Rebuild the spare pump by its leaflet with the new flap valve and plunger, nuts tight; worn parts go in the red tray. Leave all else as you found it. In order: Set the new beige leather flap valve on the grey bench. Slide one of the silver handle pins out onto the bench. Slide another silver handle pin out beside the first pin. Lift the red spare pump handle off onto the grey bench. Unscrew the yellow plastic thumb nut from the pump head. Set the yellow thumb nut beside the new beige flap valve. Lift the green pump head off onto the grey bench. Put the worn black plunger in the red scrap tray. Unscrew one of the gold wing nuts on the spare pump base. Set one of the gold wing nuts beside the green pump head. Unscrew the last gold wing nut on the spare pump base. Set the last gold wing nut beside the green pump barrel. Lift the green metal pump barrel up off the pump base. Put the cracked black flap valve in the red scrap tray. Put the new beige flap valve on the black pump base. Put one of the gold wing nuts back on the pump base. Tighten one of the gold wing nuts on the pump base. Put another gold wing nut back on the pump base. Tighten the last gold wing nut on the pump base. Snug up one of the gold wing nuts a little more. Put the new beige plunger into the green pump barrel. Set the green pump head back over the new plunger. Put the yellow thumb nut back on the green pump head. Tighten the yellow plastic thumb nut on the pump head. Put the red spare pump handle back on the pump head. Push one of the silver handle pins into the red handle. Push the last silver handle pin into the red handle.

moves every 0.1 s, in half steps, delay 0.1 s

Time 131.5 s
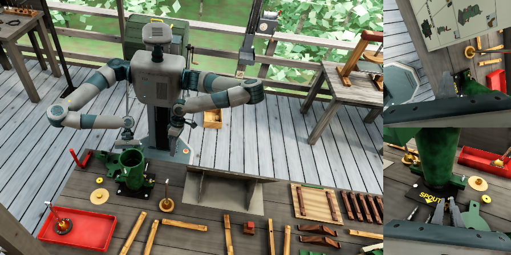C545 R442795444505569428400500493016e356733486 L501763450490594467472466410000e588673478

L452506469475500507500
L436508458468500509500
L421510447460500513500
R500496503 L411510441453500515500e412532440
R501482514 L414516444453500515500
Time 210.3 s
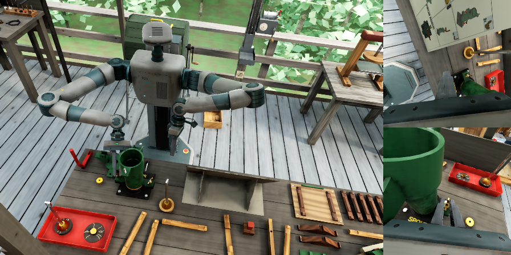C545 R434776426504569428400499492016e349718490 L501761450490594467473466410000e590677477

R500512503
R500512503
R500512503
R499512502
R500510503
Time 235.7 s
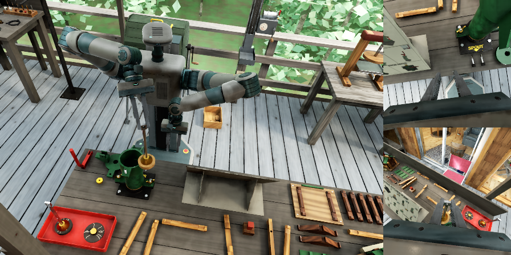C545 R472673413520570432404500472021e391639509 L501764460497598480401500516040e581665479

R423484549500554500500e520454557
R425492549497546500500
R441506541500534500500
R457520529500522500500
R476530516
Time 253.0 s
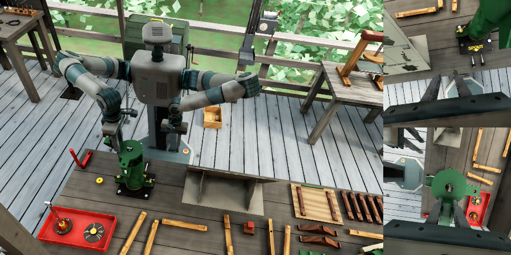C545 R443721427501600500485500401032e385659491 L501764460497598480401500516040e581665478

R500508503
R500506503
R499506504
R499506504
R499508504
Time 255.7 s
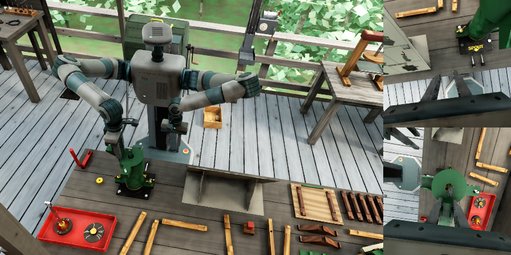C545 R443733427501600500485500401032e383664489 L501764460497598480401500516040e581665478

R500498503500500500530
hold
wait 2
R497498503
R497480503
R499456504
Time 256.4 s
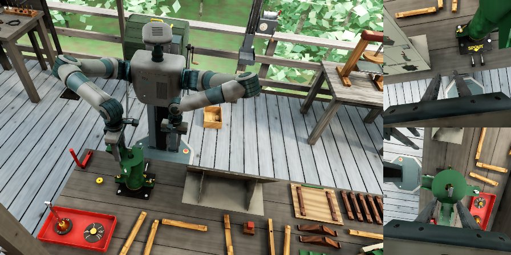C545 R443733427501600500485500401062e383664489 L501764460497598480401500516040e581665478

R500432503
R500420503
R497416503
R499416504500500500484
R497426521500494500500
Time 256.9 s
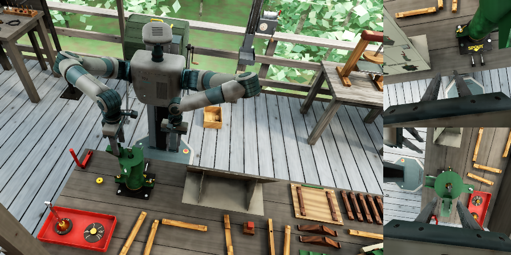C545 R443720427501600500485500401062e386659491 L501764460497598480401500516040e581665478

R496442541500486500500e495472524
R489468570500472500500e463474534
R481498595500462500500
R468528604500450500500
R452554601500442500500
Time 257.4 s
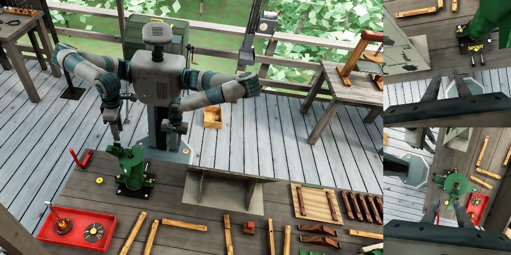C545 R442710437501600500499500400046e381653498 L501764460496598480401500516040e581665478

R439576582500436500500
R430592559500436500500e403560514
R429604533503438500500e415570506
R427608514503442500500
R430612498502446501500
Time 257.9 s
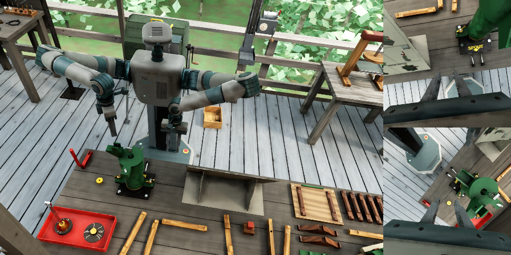C545 R429726453501600499544499410046e359662503 L501764460497598480401500516040e581665478

R434612485500448500500
R439612476500450500500e456582486
R444612467500450500500e466578484
R449612461499452502500e476576482
R456614454499452502500e486576477
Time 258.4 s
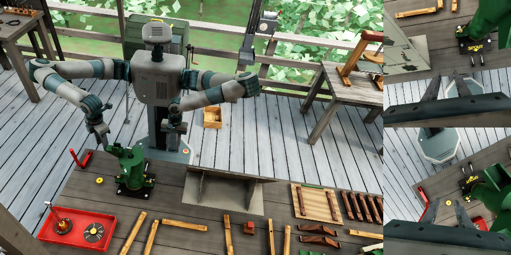C545 R415751449501600500575499434046e347680502 L501764460497598480401500516040e581665478

R462614449499452502500e494578473
R471612445499450502500e503576469
R481604449499454502500e513568466
R491592452499458502500
R499572462499466502500
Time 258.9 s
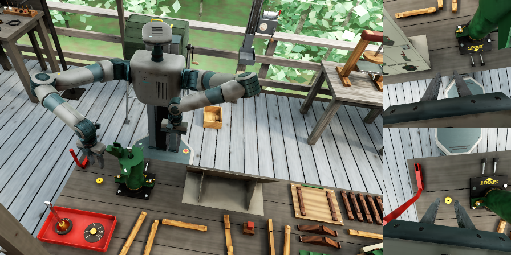C545 R407776438500600501594500466046e346696496 L501764460497598480401500516040e581665478

R502554470497474500500
R503540484
R501532493497494500500
R500518500
hold
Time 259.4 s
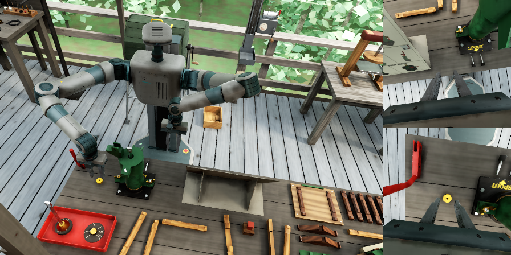C545 R407789432500600500599500483046e348704492 L501764460497598480401500516040e581665478

R500500503500500500500
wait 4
R502498501
R503498500
hold
hold
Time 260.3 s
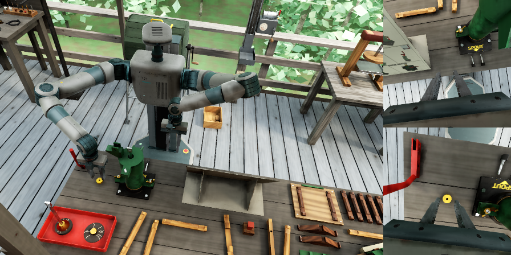C545 R407790432500600500599500483046e349705492 L501764460497598480401500516040e581665478

hold
R500514503
R500530506
R500544506
R500542503
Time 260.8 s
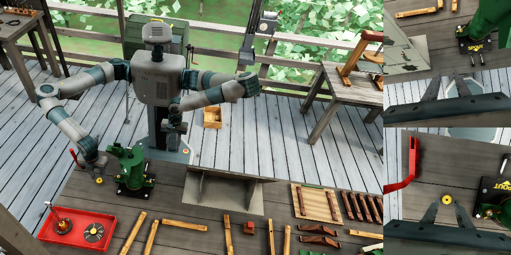C545 R407793432500600500599500483046e349706491 L501764460497598480401500516040e581665478

R500536503
R500526503
R500514503
hold
hold
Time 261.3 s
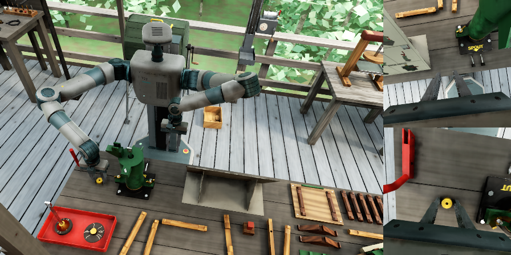C545 R407800432500600500599500483046e349710491 L501764460497598480401500516040e581665478

R502498501500500500460
R502498501500500500460
R502498501500500500466
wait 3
R500476503
R499452502e499474504
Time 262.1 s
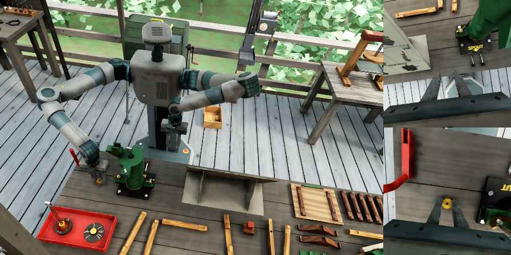C545 R407800432500600500599500483029e349710490 L501764460497598480401500516040e581665478

R497428500e500458506
R496416499
R491400492
R486384485
R489374480
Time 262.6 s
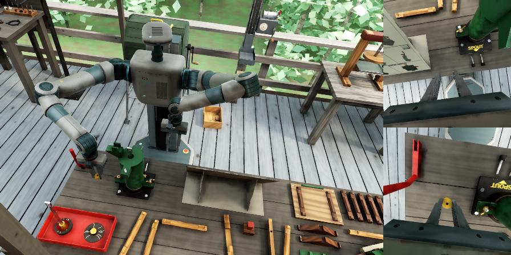C545 R406786431500600500599500483029e349702492 L501764460497598480401500516040e581665478

R494370479
R505368476e534436495
R515368473
R529370470
R540376469
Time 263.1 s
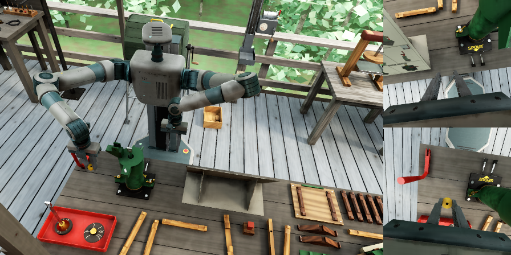C545 R406758426500600500599500483029e353689493 L501764460497598480401500516040e581665478

R554384465500498500500
R564390463
R577400461
R591412460e618460465
R602430459
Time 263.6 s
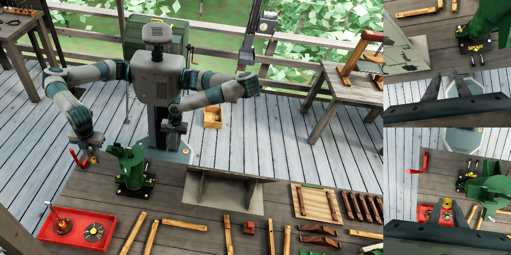C545 R417733418501600501599499484029e370678487 L501764460497598480401500516040e581665478

R610446458
R616468458
R613486461
R597504468
R572516478
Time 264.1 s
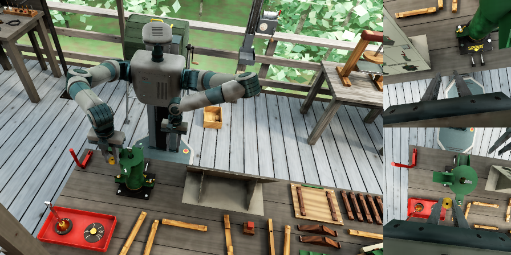C545 R442722408500600501599500484029e399674479 L501764460497598480401500516040e581665478

R540524490497500500500
R517524499
R502516501
R497508503
hold
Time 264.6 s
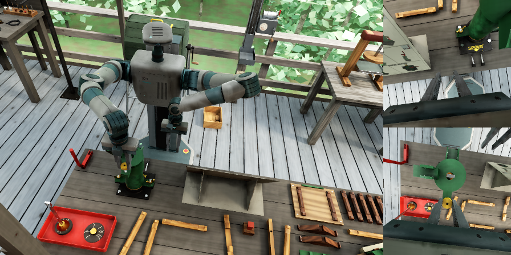C545 R452726405500600500599500484029e409677477 L501764460497598480401500516040e581665478

hold
hold
hold
R497498503
R497500503
R498502506
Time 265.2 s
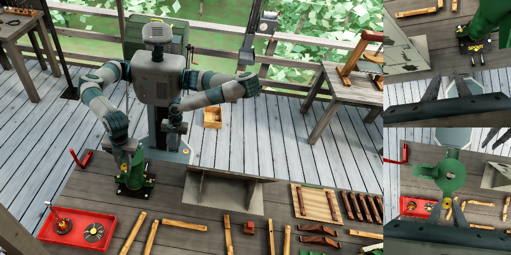C545 R452727405500600500599500484029e409678477 L501764460497598480401500516040e581665479

R498506506
R496510505
R496512505
R497512503
R499512504
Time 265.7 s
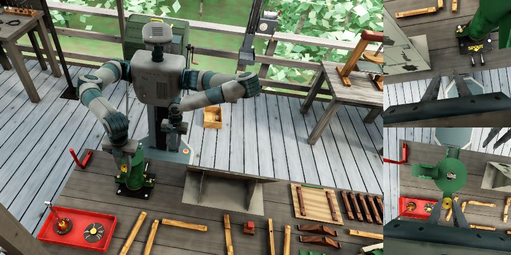C545 R451729405500600500599500484029e407678477 L501764460497598480401500516040e581665478

R499512504
R499516504
R499512504
R499510504
hold
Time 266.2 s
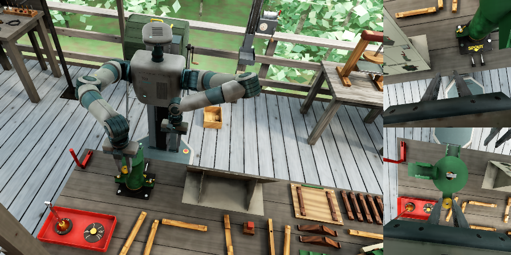C545 R452732405500600500599500484029e406680476 L501764460497598480401500516040e581665478

R498502506
hold
hold
R497498503500500500500
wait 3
R497498503500500500517
hold
hold
R499498504
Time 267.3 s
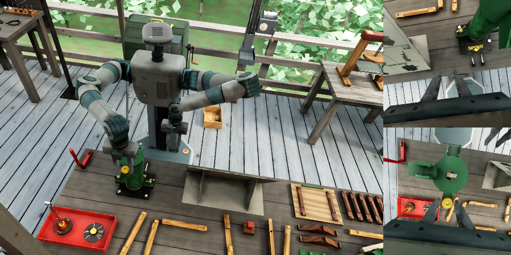C545 R451732405500600500599500484046e406680476 L501764460497598480401500516040e581665478

R496500502
R484502488
R468506475
R457506473
R453504483
R445502500502500501500
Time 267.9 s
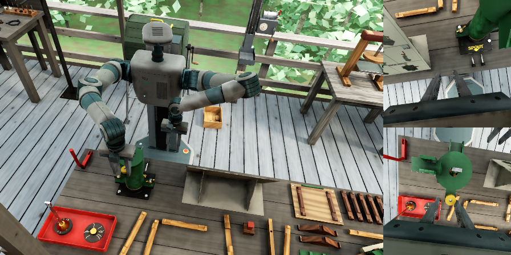C545 R449733401501600500599499485047e408682475 L501764460497598480401500516040e581665479

R443502520
R459502541
R483500554
R503500558
R515498553
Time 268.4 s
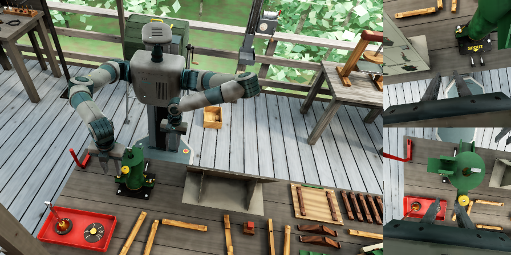C545 R439733404501600500599499484046e397681477 L500764460497598480401500516040e580665478

R523498541
R538498530
R548498512
R552498495
R541498472
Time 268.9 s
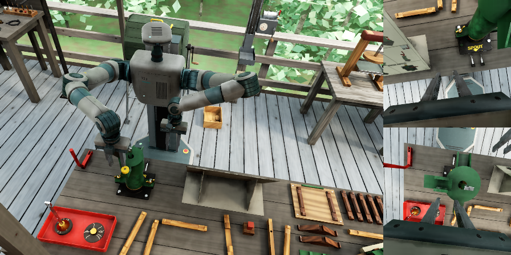C545 R443733412500600501599501485045e393679479 L500764460497598480401500516040e581665478

R524498452
R502498443
R486498449
R476498463
R464496474
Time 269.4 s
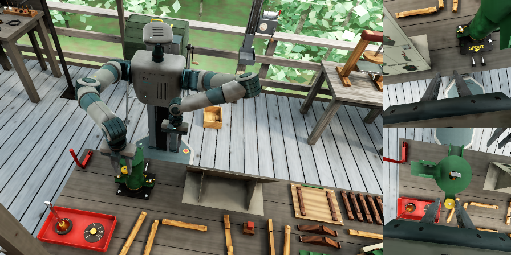C545 R449734404501600502599500485046e406682475 L501765460497598480401500516040e581665478

R451496489
R444496507
R450496530
R469496548499498502500
R493496557
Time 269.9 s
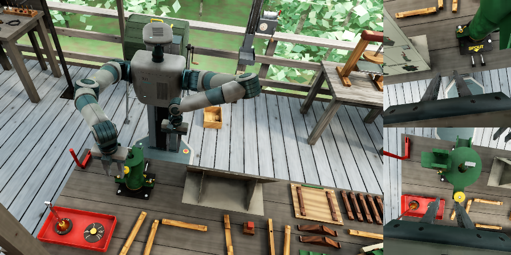C545 R441734400501600500599499483046e402682476 L501765460497598480401500516040e580664478

R508494558e458484514
R521496550
R530498539
R543498521
R550498504
